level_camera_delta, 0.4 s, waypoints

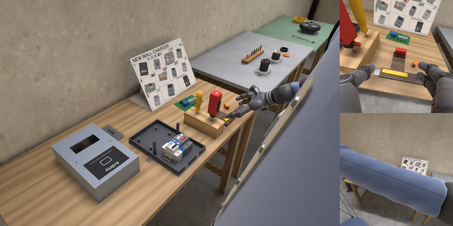R 339 697 979, -59 64 49, 56 -11 82, 110, tips 0 -67 177, 15 65 178, -15 66 178. Base. Camera 790, 1 60 80, 100 -2 0

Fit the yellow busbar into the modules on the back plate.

R491553511500501500499t500500500i500500500m500500500 B500500500
